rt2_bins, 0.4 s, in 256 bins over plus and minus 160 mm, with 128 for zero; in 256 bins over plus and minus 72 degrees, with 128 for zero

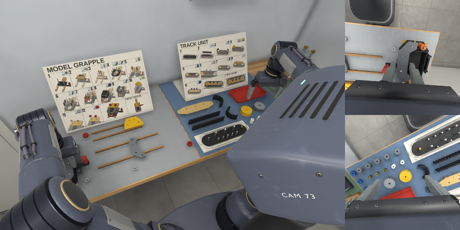R 410 -453 162, 0 0 -100, 34 94 0, 110. L 402 385 115, 0 0 -100, -1 100 0, 34. Base. Camera -43 204 749, 61 -29 -73, -39 -92 4

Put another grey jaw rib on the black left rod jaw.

0 128 128 128 128 128 128 0 135 95 152 128 128 129 157 128 128 128
